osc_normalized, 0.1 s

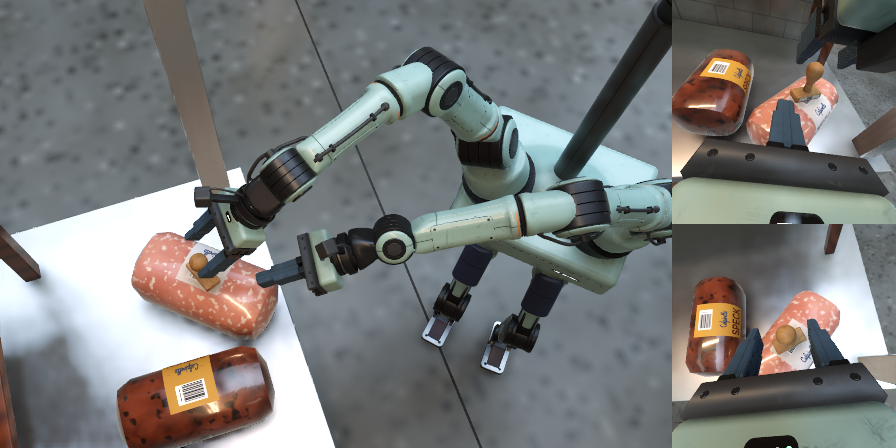R 462 -508 1193, 52 -47 -72, -67 -74 0, 60. L 444 -405 1151, 59 -75 -29, -79 -62 0, 0. Camera 785 -131 2323, -38 -17 -91, -43 90 2

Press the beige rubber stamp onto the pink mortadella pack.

[-0.043, 0.040, 0.103, 0.000, 0.000, 0.000, -0.28, -0.061, 0.079, 0.052, 0.000, 0.000, 0.000, 1.00]
